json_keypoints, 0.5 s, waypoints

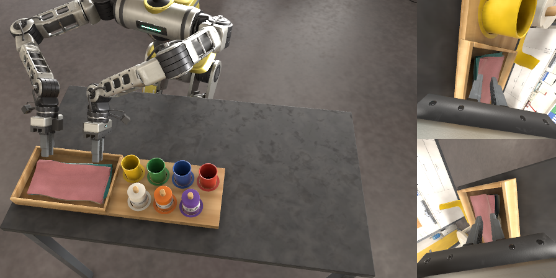R 595 -160 67, 69 19 -70, -68 -18 -71, 18. L 550 1 65, 68 18 -71, 69 18 70, 18. Base. Camera 942 552 1003, -52 -21 -82, -38 93 0
{"right": {"points": [512.0, -182.9, 150.9, 607.5, -157.0, 80.3, 581.9, -163.9, 53.3]}, "left": {"points": [468.0, -19.6, 149.9, 562.8, 4.8, 77.9, 536.7, -2.0, 51.2]}, "base": [0.0, 0.0, 0.000]}

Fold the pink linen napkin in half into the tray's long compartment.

{"right": {"points": [486.2, -178.6, 192.1, 580.7, -155.4, 115.8, 535.2, -166.4, 79.3]}, "left": {"points": [446.6, -12.9, 192.8, 540.2, 8.8, 115.0, 494.8, -2.4, 79.5]}}
